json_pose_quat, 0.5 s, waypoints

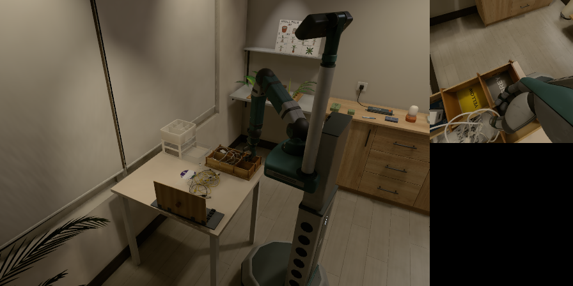R 456 -181 102, 70 20 -69, -55 -46 -70, 23, tips 15 28 124, 24 66 126, 6 66 125. Base. Camera -329 1239 1151, 50 -70 -51, -82 -58 0
{"arm": {"position": [0.456, -0.181, 0.102], "rotation": [0.278, -0.808, 0.437, -0.282], "gripper": 0.023, "thumb": [0.015, 0.028, 0.124], "index": [0.024, 0.066, 0.126], "middle": [0.006, 0.066, 0.125]}, "base": [0.000, 0.000, 0.000]}

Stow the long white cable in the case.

{"arm": {"position": [0.463, -0.178, 0.094], "rotation": [0.279, -0.809, 0.434, -0.281], "thumb": [0.016, 0.028, 0.125]}}
